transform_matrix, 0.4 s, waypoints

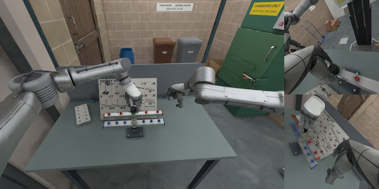R 627 -211 242, 0 1 -100, 88 47 1, 29, tips 15 19 122, 17 81 123, 7 47 80, -11 43 71. L 634 14 210, 1 2 -100, 68 73 2, 29, tips 13 -19 134, 16 -82 136, 7 -47 80, -11 -44 71. Base. Head -4 37. Camera 145 -8 674, 80 -5 -60, -6 -100 0
right matrix: -0.471 0.882 0.005 0.627 0.882 0.471 0.009 -0.211 0.005 0.008 -1.000 0.242; gripper: 0.029; thumb: 0.015 0.019 0.122; index: 0.017 0.081 0.123; middle: 0.007 0.047 0.080; ring: -0.011 0.043 0.071
left matrix: -0.731 0.682 0.007 0.634 0.682 0.731 0.018 0.014 0.008 0.018 -1.000 0.210; gripper: 0.029; thumb: 0.013 -0.019 0.134; index: 0.016 -0.082 0.136; middle: 0.007 -0.047 0.080; ring: -0.011 -0.044 0.071
base: 0.000 0.000 0.000
head: -0.062 0.639

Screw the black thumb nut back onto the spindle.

right matrix: -0.471 0.882 0.006 0.626 0.882 0.471 0.007 -0.210 0.003 0.008 -1.000 0.243; middle: 0.007 0.047 0.079
left matrix: -0.995 -0.097 -0.003 0.635 -0.097 0.995 0.006 0.014 0.002 0.007 -1.000 0.210; thumb: 0.014 -0.019 0.134; ring: -0.011 -0.044 0.072
